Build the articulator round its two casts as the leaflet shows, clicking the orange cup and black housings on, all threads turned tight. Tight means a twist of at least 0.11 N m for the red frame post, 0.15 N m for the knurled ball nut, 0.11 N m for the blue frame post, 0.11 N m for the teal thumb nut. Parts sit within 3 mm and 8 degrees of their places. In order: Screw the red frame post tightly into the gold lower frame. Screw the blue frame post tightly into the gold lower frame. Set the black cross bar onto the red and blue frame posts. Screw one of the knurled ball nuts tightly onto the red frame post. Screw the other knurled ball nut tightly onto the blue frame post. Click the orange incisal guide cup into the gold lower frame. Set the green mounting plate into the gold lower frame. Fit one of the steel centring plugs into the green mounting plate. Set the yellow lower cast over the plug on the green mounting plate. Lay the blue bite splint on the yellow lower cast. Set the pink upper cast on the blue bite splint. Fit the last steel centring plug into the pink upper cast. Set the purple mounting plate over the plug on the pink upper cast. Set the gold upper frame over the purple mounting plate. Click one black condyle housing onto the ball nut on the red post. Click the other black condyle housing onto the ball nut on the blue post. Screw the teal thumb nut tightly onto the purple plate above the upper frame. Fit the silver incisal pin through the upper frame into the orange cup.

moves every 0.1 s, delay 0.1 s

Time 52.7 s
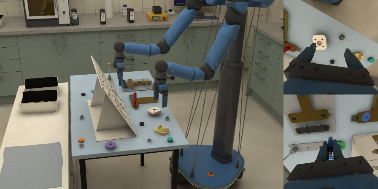C525 R467746830500600500540500408019e542698859 L528744738500600500542500409094e600706768

R529499457500463499500
R527498461500466500500
R524499465500470500500
R519499472500476499500
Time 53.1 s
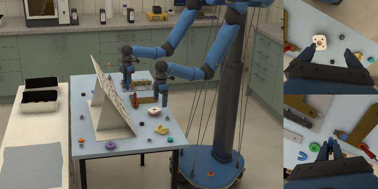C525 R480746812500600501582501443019e547699852 L528744738500600500542500409094e600706768

R515500479499481499500
R509504486499488500500
R505507493500494500500
R502505498
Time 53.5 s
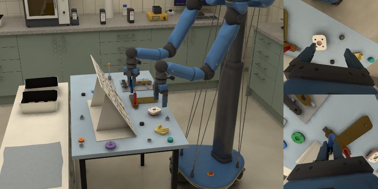C525 R485746804500600501593500464019e549699850 L528744738500600500542500409094e600706768

hold
hold
hold
hold
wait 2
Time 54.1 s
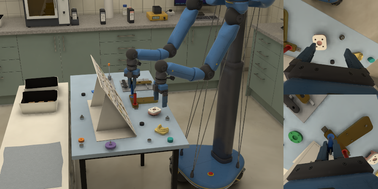C525 R485748803501600501594500466019e549699850 L528744738500600500542500409094e600706768

R500500500
hold
R501502500
R501504500
R500505500
R500505500
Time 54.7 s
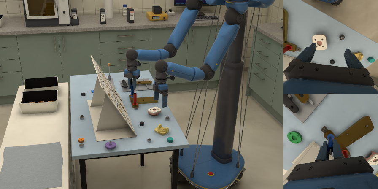C525 R486750803501600501594500466019e549699850 L528744738500600500542500409094e600706768

R500505500
R501505500
R501504500
R500503501
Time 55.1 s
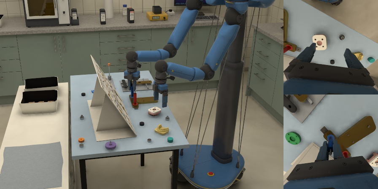C525 R486752803500600501594500466019e549699850 L528744738500600500542500409094e600706768

hold
hold
R500502500
R500502500500502500500
R500502500500522500500
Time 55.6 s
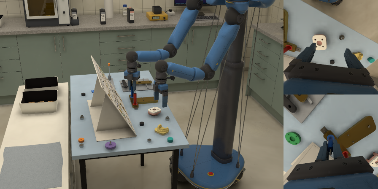C525 R486752803501600501594500466019e549699850 L529744738500600500542500409094e600706768

R500502500500544500500
R500502500500554500500
R500502500500557500500
R501502500500558500500
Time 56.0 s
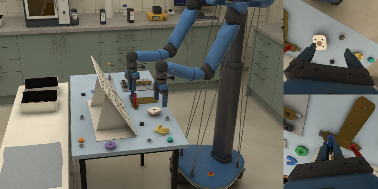C525 R486752803501600500553500415019e549699850 L529744738500600500542500409094e600706768

R501502500500557500500
R500502500500557500500
R501502500500557500500
R500502500500557500500
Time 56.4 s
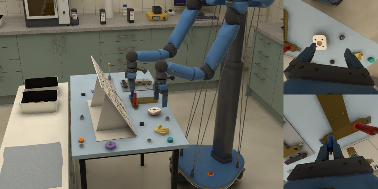C525 R486752803501600499470500405019e550700850 L528744738500600500542500409094e600706768

R500502500500557500500
R500502500500557500500
R500502500501557500500
R500502500501558500500
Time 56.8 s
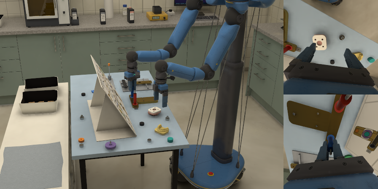C525 R486752803500600499412500452019e550700850 L529744738500600500542500409094e600706768

R500502500500558500500
R500502500500557500500
R500502500500554500500
R501502500500535500500
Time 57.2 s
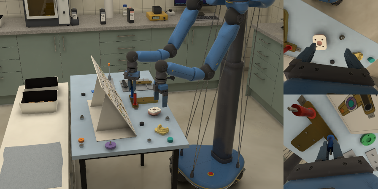C525 R485752803499600499411500546019e550700850 L529744738500600500542500409094e600706768

R501502500500513500500
hold
hold
R500500500
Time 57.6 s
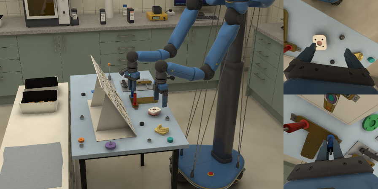C525 R485752803499600499423500563019e550700850 L528744738500600500542500409094e600706768

hold
hold
hold
R500500500500500500510
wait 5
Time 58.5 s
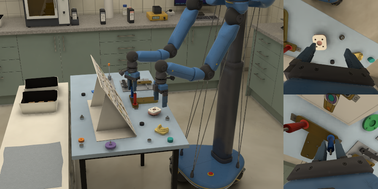C525 R485752803499600500423500563029e550700850 L528744738500600500542500409094e600706768

R501499500500493500500
R501499500500471500500
R501499500500451500500
R500499500500444500500
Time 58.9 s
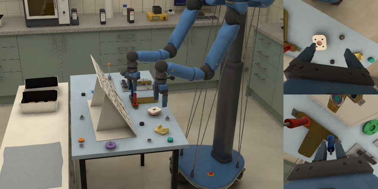C525 R486752803499600499407500537029e550700850 L528744738500600500542500409094e600706768

R500500500500442500500
R500500500500442500500
R500500500500443500500
R500499501500443500500
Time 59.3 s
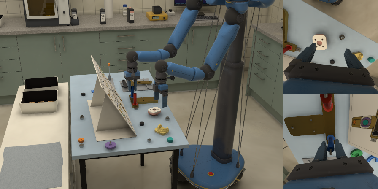C525 R486752803500600499413500452029e550700850 L528744738500600500542500409094e600706768

R500499501500442500500
R501500500500442500500
R501500500500442500500
R500500500500442500500
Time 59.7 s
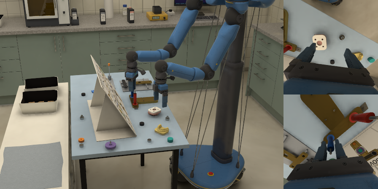C525 R486752803500600499483499402029e550700850 L528744738500600500542500409094e600706768

R500500500500443500500
R500500500500443500500
R500499500500442500500
R500499500500442501500
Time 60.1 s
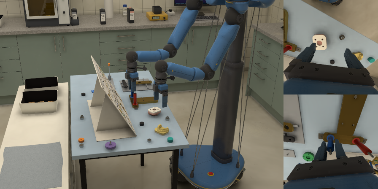C525 R486752803501600500566499425029e549699850 L528744738500600500542500409094e600706768

R500500500500442501500
R501500500500443500500
R501499500500443500500
R500499500500442500500
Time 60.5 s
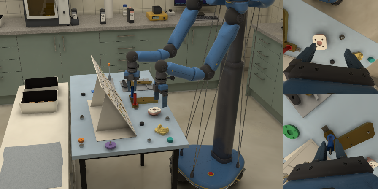C525 R486752803500600500600500503029e550700850 L528744738500600500542500409094e600706768

R500500501500442500500
R500500501500442500500
R500500500500442500500
R500500500500443500500
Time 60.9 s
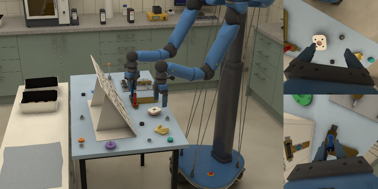C525 R486752803500600500560500580029e550700850 L528744738500600500542500409094e600706768

R500500500500443500500
R500500500500442500500
R500499500500449500500
R501499500500472500500
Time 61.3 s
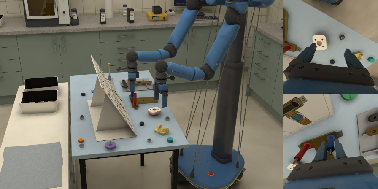C525 R485752803500600500477500597029e550699850 L528744738500600500542500409094e600706768

R501499500500492500500
hold
R500500500
R500500500500500500471
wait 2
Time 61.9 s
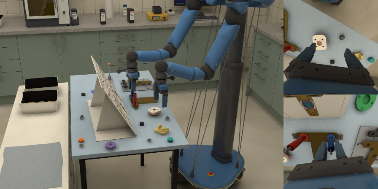C525 R486752803500600500462500592029e550699850 L528744738500600500542500409094e600706768

hold
hold
hold
R500500500500508500500
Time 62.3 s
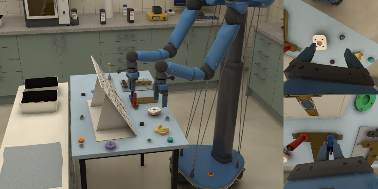C525 R486752803500600500462500593019e550700850 L528744738500600500542500409094e600706768

R500500500499530500500
R500500500500549500500
R500500500500556500500
R500500500500558500500
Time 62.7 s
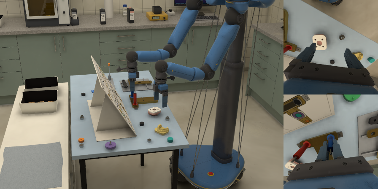C525 R486752803500600500514500599019e550700850 L528744738500600500542500409094e600706768

R500500500500558500500
R500500500500557500500
R500500500500558500500
R500500500500558500500
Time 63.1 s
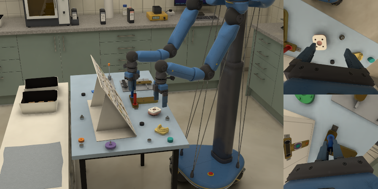C525 R486752803500600500586500551019e550700850 L528744738500600500542500409094e600706768

R500500500500558500500
R500500500500558500500
R500500500501558500500
R500500500500557500500
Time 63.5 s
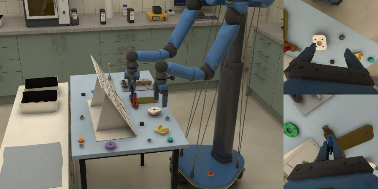C525 R486752803500600500594500465019e550700850 L528744738500600500542500409094e600706768

R500500500500557500500
R500500500500558500500
R500500500500558500500
R500500500500558500500
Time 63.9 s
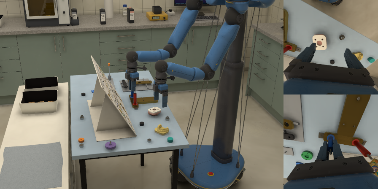C525 R486752803500600500532500405019e550700850 L528744738500600500542500409094e600706768

R500500500500558500500
R500500500500558500500
R500500500500558500500
R500500500500557500500
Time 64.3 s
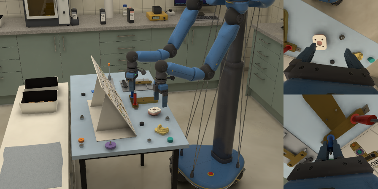C525 R485752803500600500446500416019e550700850 L528744738500600500542500409094e600706768

R500500500500557500500
R500500500500558500500
R500500500500558500500
R500500500500558500500
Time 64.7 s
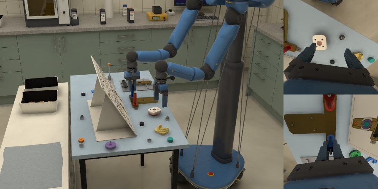C525 R485752803500600500401500488019e550700850 L528744738500600500542500409094e600706768

R500500500500558500500
R500500500500550500500
R500500500500528500500
hold
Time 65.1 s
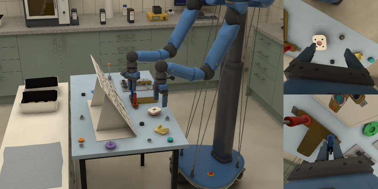C525 R485752803500600500421500561019e550700850 L528744738500600500542500409094e600706768

R500500500500501500500
hold
R500500500500500500510
hold
hold
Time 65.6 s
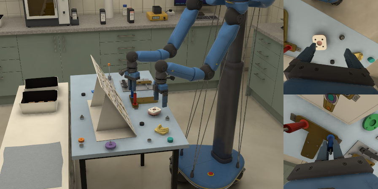C525 R485752803500600500423500564019e550700850 L528744738500600500542500409094e600706768

hold
hold
hold
R500500500500493500500
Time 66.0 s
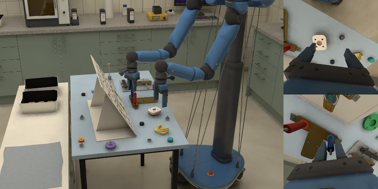C525 R485752803500600500423500564029e550700850 L528744738500600500542500409094e600706768

R500500500500471500500
R501499500500451500500
R501499500500443500500
R500500500500442500500
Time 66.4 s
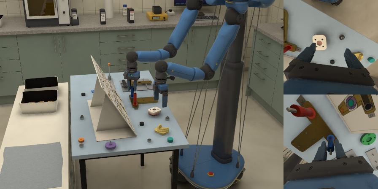C525 R486752803500600500401500516029e550700850 L528744738500600500542500409094e600706768

R500500500500442500500
R500500500500442500500
R500500501500442500500
R500500501500443499500
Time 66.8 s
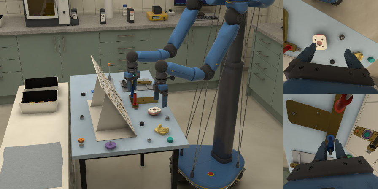C525 R485752803500600500433500425029e550700850 L528744738500600500542500409094e600706768

R500499500500443499500
R500499500500442500500
R501500500500442500500
R501500500500442500500
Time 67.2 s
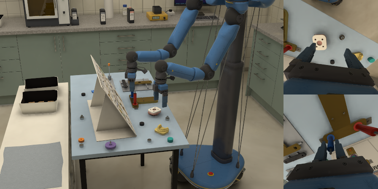C525 R485752803500600500516500401029e550700850 L528744738500600500542500409094e600706768

R500499500500442500500
R500499500500443500500
R500500500500443500500
R500500500500442500500
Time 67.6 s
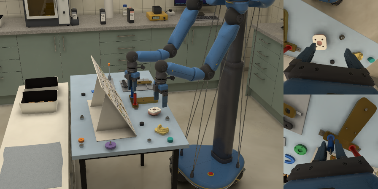C525 R485752803500600500587500450029e550700850 L528744738500600500542500409094e600706768

R500500500500442500500
R500500500500442500500
R501499500500442500500
R501499500500443500500
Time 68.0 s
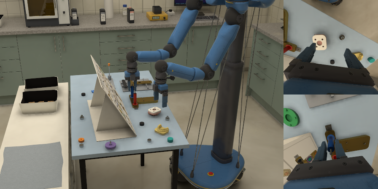C525 R485752803500600500597500526029e550700850 L528744738500600500542500409094e600706768

R500500500500443500500
R500500501500442500500
R500500501500442500500
R500500500500443500500
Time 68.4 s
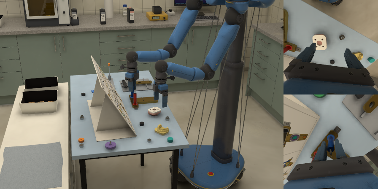C525 R486752803500600500530500595029e550700850 L528744738500600500542500409094e600706768

R500499500500442500500
R500499500500449500500
R500500500500472500500
R500500500500492500500
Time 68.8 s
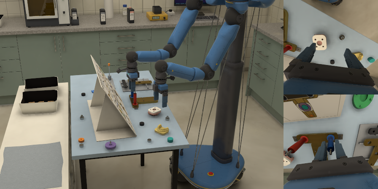C525 R485752803500600500463500593029e550699850 L528744738500600500542500409094e600706768

hold
hold
R501499500500500500471
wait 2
R500500500
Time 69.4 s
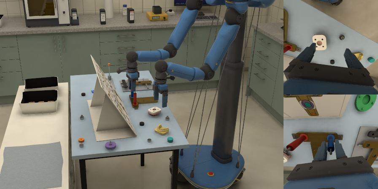C525 R486752803500600500462500592022e550700850 L528744738500600500542500409094e600706768

hold
hold
R500500500500508500500
R500500500500530500500
R500500500500549500500
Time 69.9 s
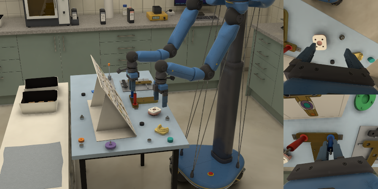C525 R486752803500600500473500596019e550699850 L528744738500600500542500409094e600706768

R500500500500556500500
R500500500500558500500
R500500500500558500500
R500500500500558500500
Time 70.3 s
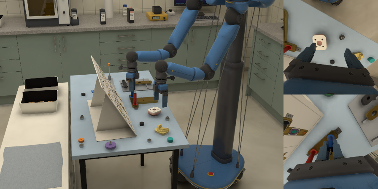C525 R486752803500600500546500589019e550699850 L528744738500600500542500409094e600706768

R500500500500558500500
R500500500500558500500
R500500500500558500500
R500500500500557500500
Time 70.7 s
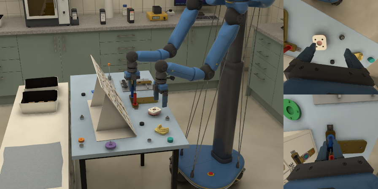C525 R486752803500600500598500520019e550700850 L528744738500600500542500409094e600706768

R500500500501557500500
R500500500501558500500
R500500500500558500500
R500501500500558500500
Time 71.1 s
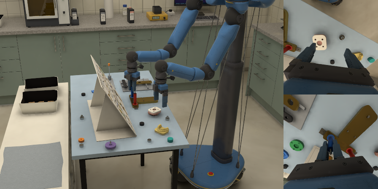C525 R486752803500600500570500428019e550700850 L528744738500600500542500409094e600706768

R500501500500558500500
R500501500500558500500
R500501500500558500500
R500501500500557500500
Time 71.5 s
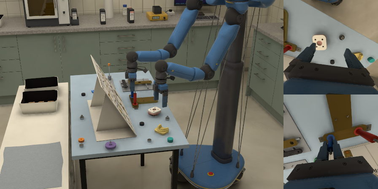C525 R486752803500600500499500400019e550700850 L529744738500600500542500409094e600706768

R500501500500557500500
R500501500500558500500
R500501500500558500500
R500501500500558500500
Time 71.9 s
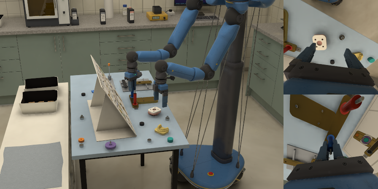C525 R485752803500600500422500438019e550700850 L529744738500600500542500409094e600706768

R500501500500558500500
R500501500500558500500
R500501500500557500500
R500501500500550500500
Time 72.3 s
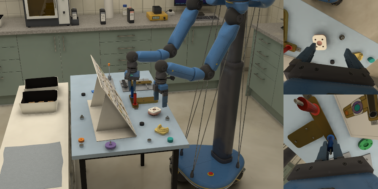C525 R485752803500600500406500533019e550700850 L529744738500600500542500409094e600706768

R500501500500528500500
R500501500500509500500
hold
hold
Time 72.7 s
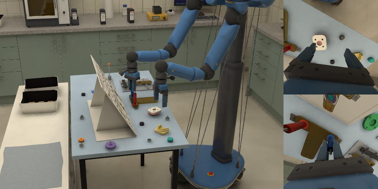C525 R485752803500600500423500564019e550700850 L529744738500600500542500409094e600706768

R500501500500499500510
hold
hold
hold
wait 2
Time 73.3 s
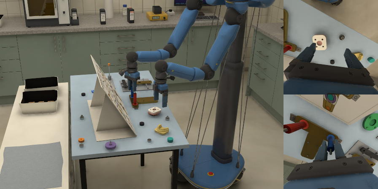C525 R485752803500600500423500564029e550700850 L528744738500600500542500409094e600706768

R500499500500493500500
R501499500500473500500
R501499500500454500500
R500500500500447500500
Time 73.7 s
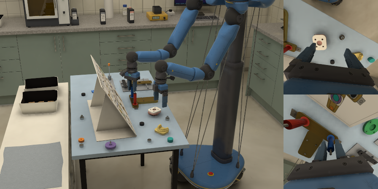C525 R485752803500600500413500549029e550700850 L528744738500600500542500409094e600706768

R500500500500446500500
R500500500500447499500
R500500501500447499500
R500499501500446500500
